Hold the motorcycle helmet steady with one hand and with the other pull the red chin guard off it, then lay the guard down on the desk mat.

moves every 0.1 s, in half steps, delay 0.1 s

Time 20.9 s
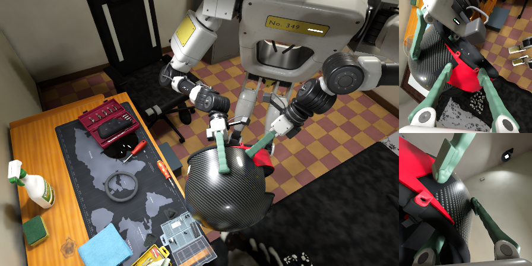C553 R524668337509515402475405483028e472689470 L550669362458590493562535570068e655585363

hold
R512498502500502487500 L518498500499502489520
R523502504498502477500 L534492497495506478500
R536506504499504470500 L547486498493508471500
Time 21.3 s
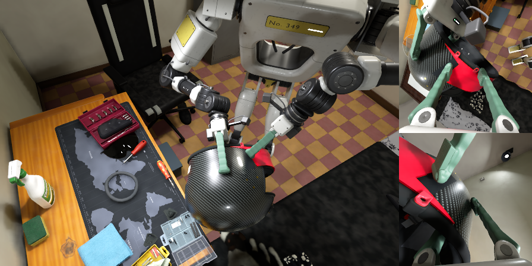C553 R525669337508515401471406484028e476692471 L552669362462592492565532569069e653581364

R543508505499502467500 L548482496493508468500
R547512506499502467500 L547480498494508466500e451442529
R544510506497504466500 L543480499494508464500e442434537
R546510508499504467500 L540482500494510464500e436434545
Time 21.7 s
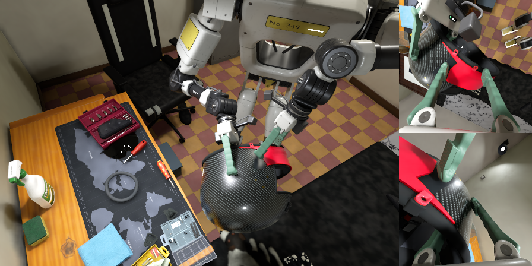C553 R534672337508511401451414486028e488698472 L562666361484598490575519563088e644569369

R549508507499502465500 L540484500494510464500e436440548
R546508505499502465500 L537484500494510466500e436456545
R541508504497502466500 L534486500493510468500e437470541
R535508506498502475500 L526492501494508474500
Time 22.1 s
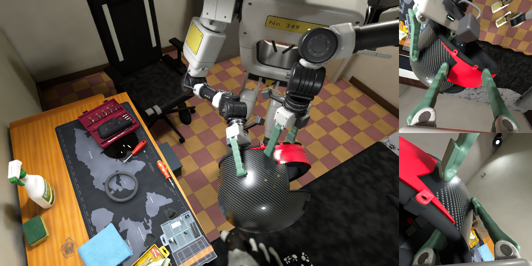C553 R543675338507509401432427489028e500702474 L570662360508599486582501557088e631560379

R523504504498502480500 L516492500496506480500e462498517
R513500503 L507496501499504489500
hold
L502500501
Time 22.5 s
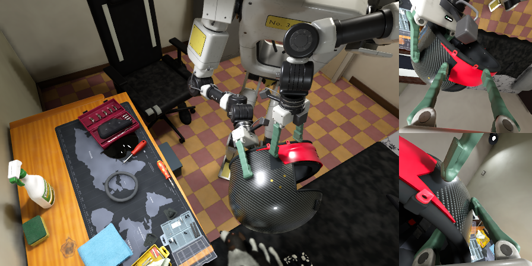C553 R547676338507508401426433490028e504702475 L573661360519597483584493554088e625559381

hold
hold
hold
hold
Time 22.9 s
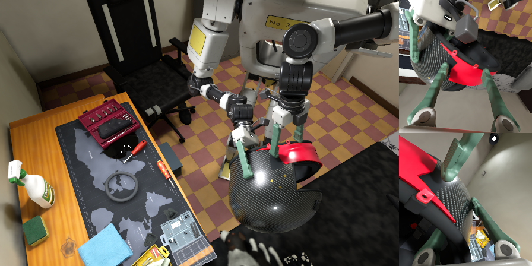C553 R547676338507508401427433490028e504702475 L573661360519597483584492554088e625559381

hold
hold
hold
hold
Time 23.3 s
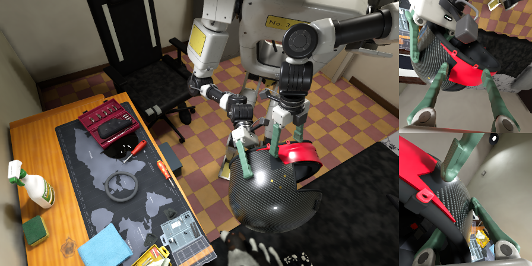C553 R547676338507508401427433490028e504702475 L573661360519597483584492554088e625559381

hold
hold
hold
hold
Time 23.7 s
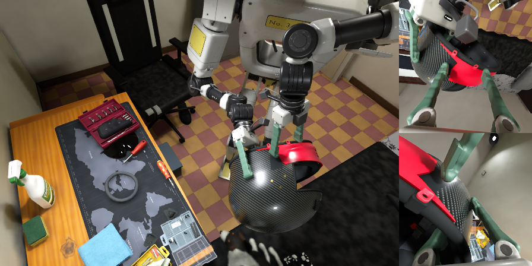C553 R547676338507508401427433489028e504702475 L573661360519597483584493554088e625559381

hold
hold
hold
hold
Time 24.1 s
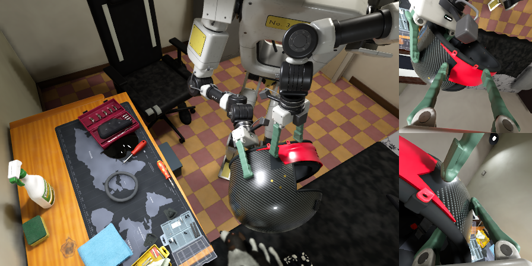C553 R547676338507508401427433490028e504702475 L573661360519597483584493554088e625559381

hold
hold
hold
hold
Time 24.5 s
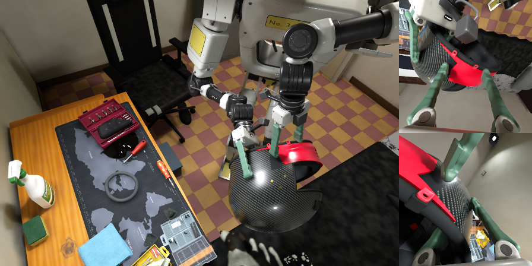C553 R547676338507508401427433490028e504702475 L573661360519597483584493554088e625559381

hold
hold
hold
hold
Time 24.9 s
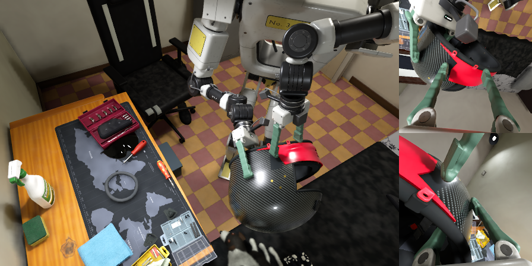C553 R547676338507508401427433490028e504702475 L573661360519597483584493554088e625559381

hold
hold
hold
hold
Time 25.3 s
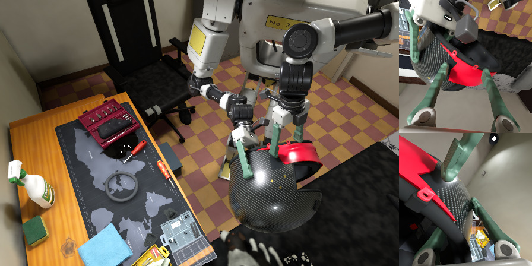C553 R547676338507508401427433490028e504702475 L573661360519597483584493554088e625559381

hold
hold
hold
hold
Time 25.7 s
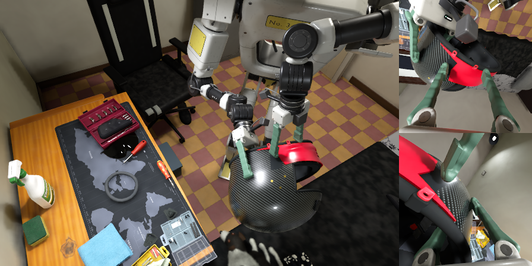C553 R547676338507508401427433490028e504702475 L573661360519597483584493554088e625559381

hold
hold
hold
L501506498502502504500
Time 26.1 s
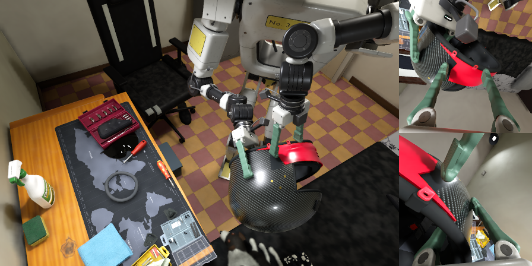C553 R547676338507508401427433490028e504702475 L573661360519597483584493554088e625559381

L504512495505502507500e521500491
L507516495503500505500e517496496
L505518497502500504500e510498498
L501518498
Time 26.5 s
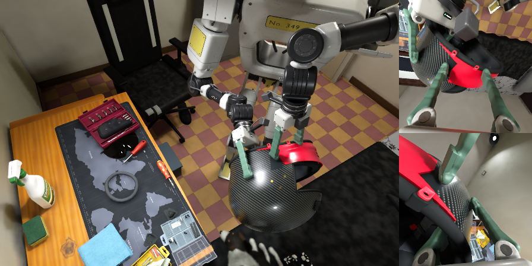C553 R547677338507508401427432490028e504703475 L574664359516598485585494553088e629559380

L503520500
L503516500
L503512500501500498490
R505482504499498483500 L502508501501500498490
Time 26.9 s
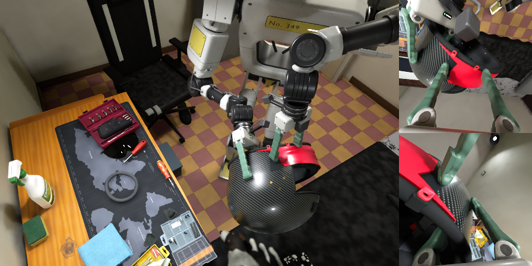C553 R547678338506508401429430490028e505703475 L574666358514598485585496553088e629560379

L502508501501500498490
R503482505
L506510502503498497488
hold
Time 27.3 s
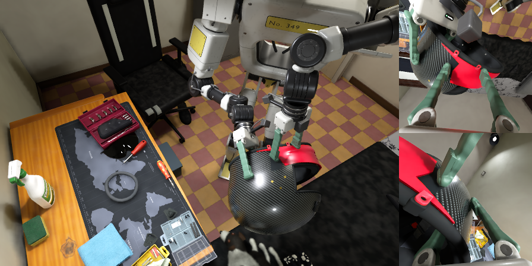C553 R548678338506508401429431490028e505703475 L574666358514598485585496552078e629560379

hold
hold
hold
hold
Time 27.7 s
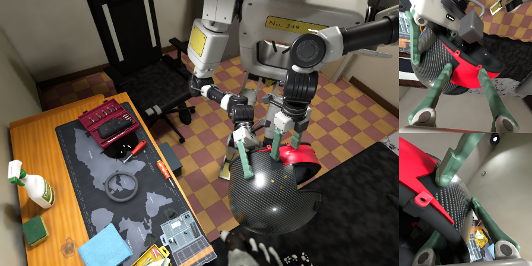C553 R548678338506508401429430490028e505703475 L574666358514598485585496552070e629560379

hold
L507508501
hold
hold
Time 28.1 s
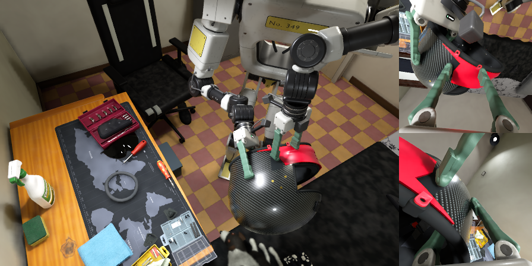C553 R548678338506508401429430490028e505703475 L574666358513598485585496552070e629560379

L509508502
hold
L510508503501498496491
L519506503
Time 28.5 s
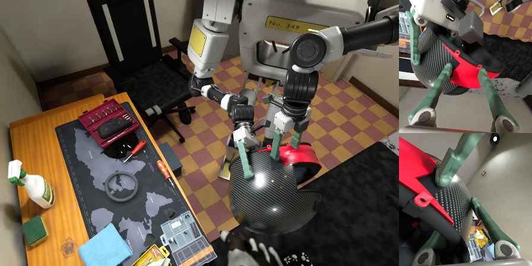C553 R548678338506508401429430490028e505703475 L574666358513598485585496552070e629560379

L530504505
L539502507
L546504508
L547504506
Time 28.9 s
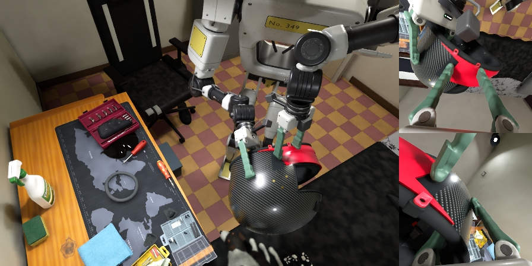C553 R550677339506508401430429490028e506703475 L577665359512598484586497551062e634559378

L535502506
L520502504
hold
hold
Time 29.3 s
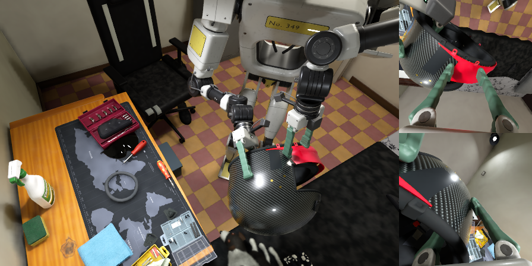C553 R547677338506508400429431490028e505703475 L583665360514598485585496552061e638558377

hold
hold
hold
hold
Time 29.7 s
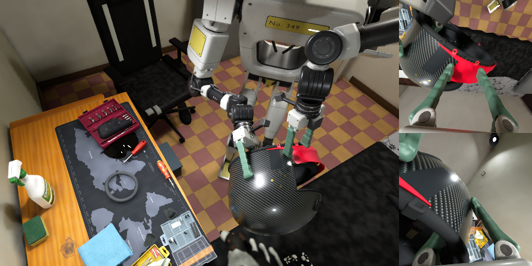C553 R547677338506508400429431490028e505703475 L583664360514598485585496552061e638558378

hold
hold
hold
hold
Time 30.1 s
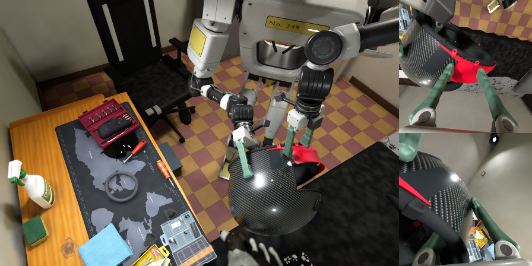C553 R547677338506508400429431490028e505703475 L583664360514598485585496552061e638558378

hold
hold
L504508501501500498500
hold
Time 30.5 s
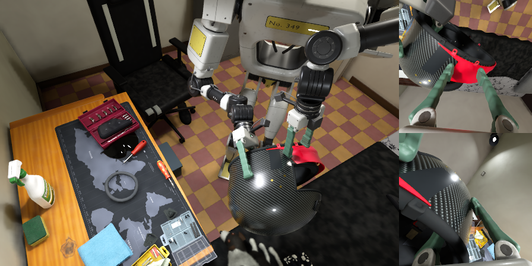C553 R547677338506508400429431490028e505703475 L583664360514598485585496552061e638558377

hold
hold
hold
hold
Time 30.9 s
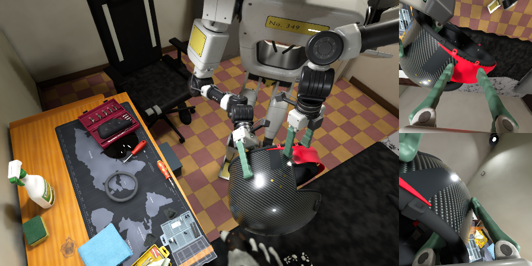C553 R547677338506508400429431491028e505703475 L583665360514598485585496552061e639558377

hold
hold
hold
hold
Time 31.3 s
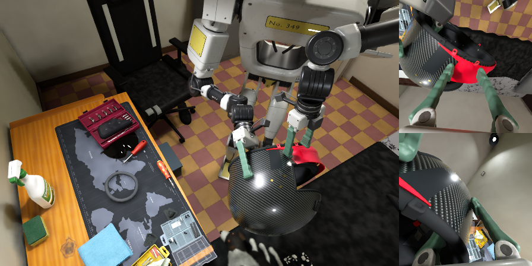C553 R547677338506508400429430490028e505703475 L583665360514598485585496552061e639558377

hold
hold
hold
hold
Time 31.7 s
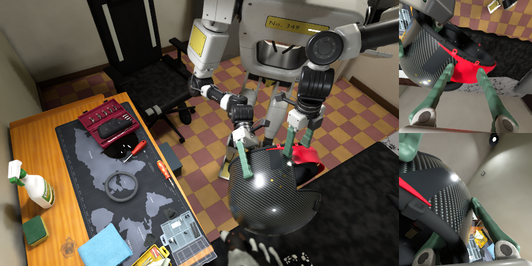C553 R547677338506508400429431490028e505703475 L583665360514598485585496552061e639558377

hold
hold
hold
hold
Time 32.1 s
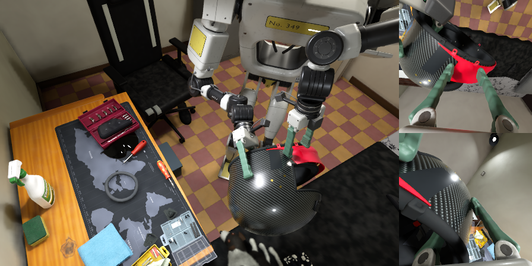C553 R547677338506508400429431490028e505703475 L583665360514598485585496552061e639558377

hold
hold
hold
Le496518489
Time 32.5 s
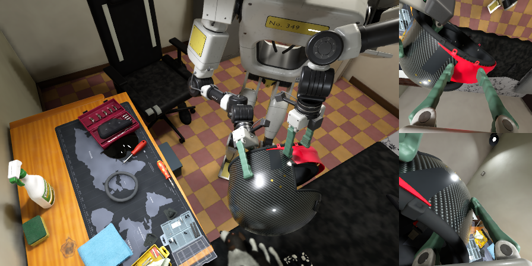C553 R547677338506508400429431490028e505703475 L583665360514598485585496552061e639558377

Le500528482
Le498534480
R505498504503498479500 L503502503502498491500
R507506504503500471500 L502492504504498483500e448488524
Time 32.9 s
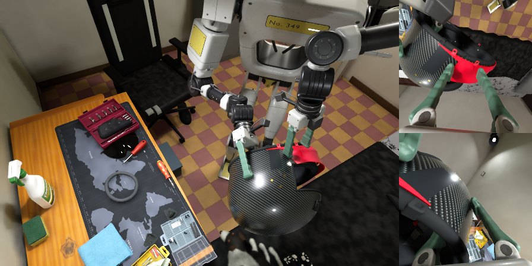C553 R547677338506508400428431490028e505703475 L583665360514598485585496552061e638562375

R508510506503500466500e508502512 L492472506506496481500e433466545
R508514509503500466500e508502512 L484454510507490485500e439474540
R508514506502500476500 L489446509507482495500e474476528
R503510503502500486500 L505454510508474506540e521472513
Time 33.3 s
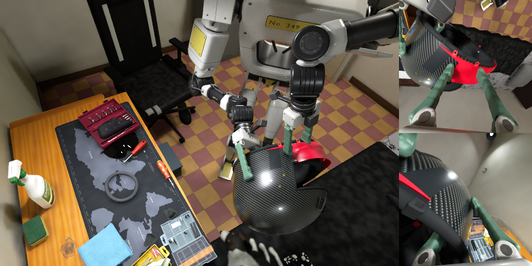C553 R549680339508509401417446488028e506703477 L581657361525596491581484556061e628556382

R497498500 L522470505505468515540e557468501
R492494503 L532486506504468520540e583476489
R483496504 L532494509504468520540e595494478
R479496503 L529498509506468521537e597510472
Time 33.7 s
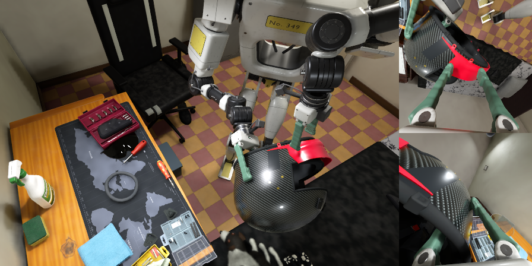C553 R547681339508510401416447488028e504703478 L586652362515599499568490573076e644551380

R476494501 L526498506506468521500
R473492501 L525496505504468520500
R472496502498502490500 L522500505504468520500
R471494504498502487500 L519500506503470521500
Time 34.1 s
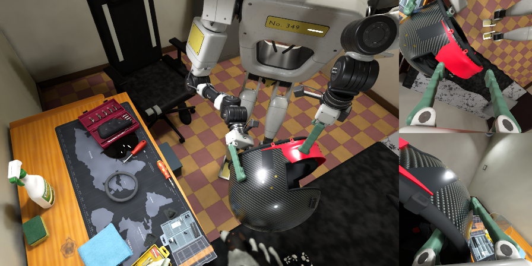C553 R542682339508510401416447488028e499702479 L591652363500600504549496587106e663556376

R469492502 L516506506503470521500
R469494502 L512514508506468521500
R467494501499502492500 L509524508506468521500e574554484
R467496501498502490500 L509532508504468520500
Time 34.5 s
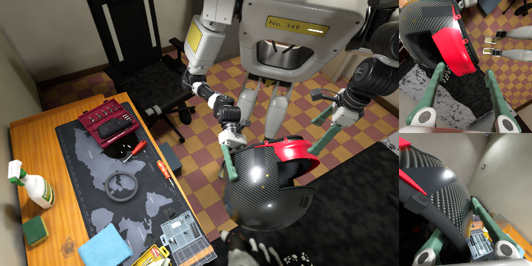C553 R535681339508510401415449488028e494701481 L594654364483598505528500596106e681564373

R470494501e469490505 L508540509504468520500
R471494504e468490504 L507548511506470521500
R473492504e476492506 L507554511505470522500
R477494502e484496507 L509558511503468521500
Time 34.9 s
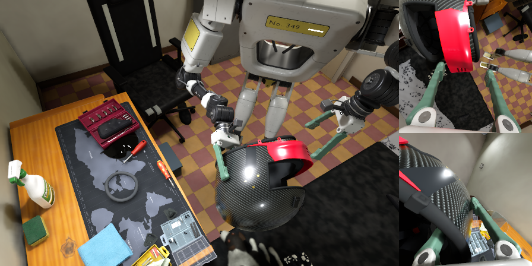C553 R529681339508509401415449489028e487699482 L596664366468595503505498600106e695577371

R480494502e488496505 L511558509504470520500
R485494503e490498505 L511556509503472518500
R487494502498500490500e493498505 L509544508503478515500
R492494501e497498503 L509530508502484510500
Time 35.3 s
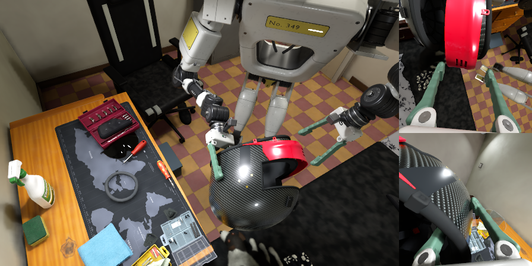C553 R525681339508509401415449489028e484698482 L598676368455589497483495598106e706590372

R496494502e500500503 L506516505500490506500
R499494502e502500501
Re503502503 L502500501
hold
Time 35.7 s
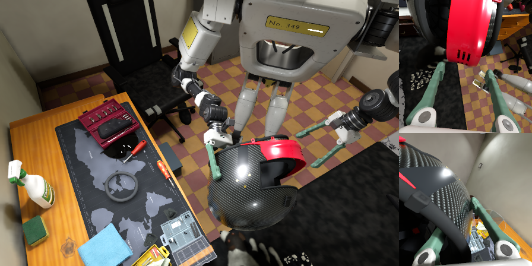C553 R524682339508509401415449489028e484698482 L599679368452587494477494597106e708592373

hold
hold
hold
R502492504
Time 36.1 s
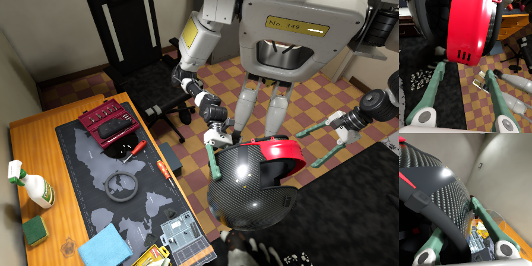C553 R524682339508509401415449489028e484698482 L599679368452587495477494597106e708592373

hold
hold
hold
hold
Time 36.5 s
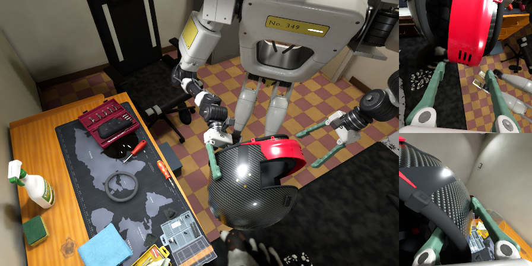C553 R524681339508509401415449489028e484698483 L599679368452587495478494597106e708592373

hold
L499502502500500500493
L494512498500504503500
L488524492502506504500
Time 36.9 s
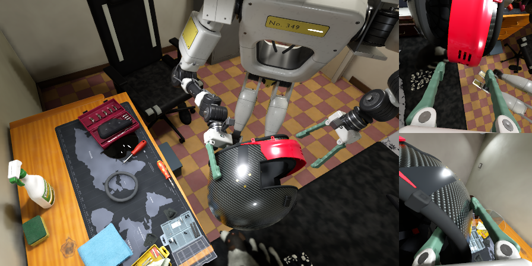C553 R524681339508509401415449489028e484698483 L598679368452587495478494597106e708593373

L483532489500506506500
L481534489499506504500
L484530491499506504500
L487524494499506504500
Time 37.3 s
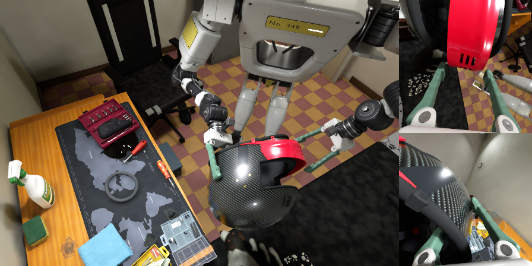C553 R524681339508509401415449489028e484698483 L595686365449586498483492598099e706599371

L494514498
hold
hold
L500498503499500502469
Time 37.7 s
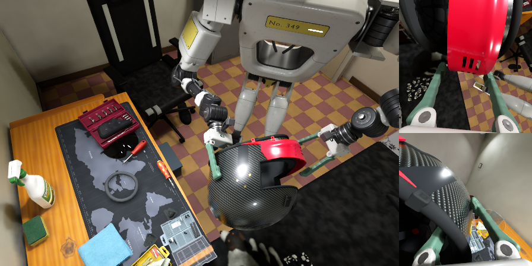C553 R524681339508509401415449489028e484698483 L593689365447585499485492599099e706601370

hold
hold
hold
hold
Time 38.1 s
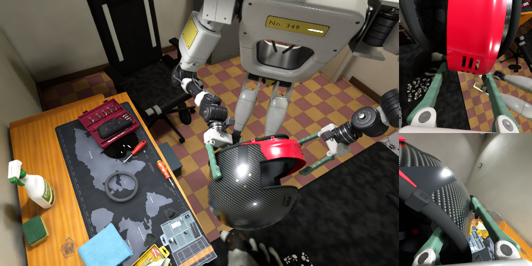C553 R524681339508509401415449489028e484698483 L593689365447585498485493599078e706601371

hold
hold
hold
L510494503500500500504
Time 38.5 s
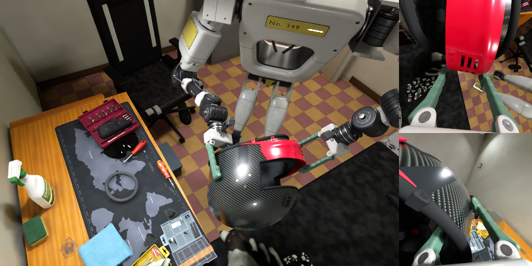C553 R524681339507509401415449489028e484698483 L593689365447585498485493599072e706601371

L520488504
R500492503499498489500 L526484506
L533482507
L545478509
